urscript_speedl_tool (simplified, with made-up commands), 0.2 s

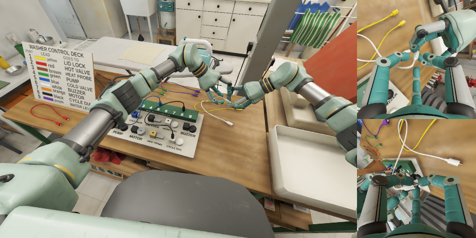R 227 474 467, -70 71 8, 25 35 -90, 12, tips 0 -15 132, 11 6 131, -13 6 132. L 196 433 474, 70 70 -16, 70 -71 -8, 34, tips 0 25 146, 21 -13 147, -22 -12 146. Base. Camera 1408, 0 78 63, 100 0 0

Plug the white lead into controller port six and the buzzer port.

right: speedl(in_tool([0.000, 0.000, 0.000, 0.00, 0.00, 0.00]), a=5)
right: rq_move(255)
right: set_thumb([0.000, 0.000, 0.000])
right: set_index([0.000, 0.000, 0.000])
right: set_middle([0.000, 0.000, 0.000])
left: speedl(in_tool([-0.002, -0.001, -0.118, 0.00, 0.00, 0.00]), a=5)
left: rq_move(195)
left: set_thumb([0.000, 0.000, 0.000])
left: set_index([0.000, 0.000, 0.000])
left: set_middle([0.000, 0.000, 0.000])
set_base([0.000, 0.000, 0.00])
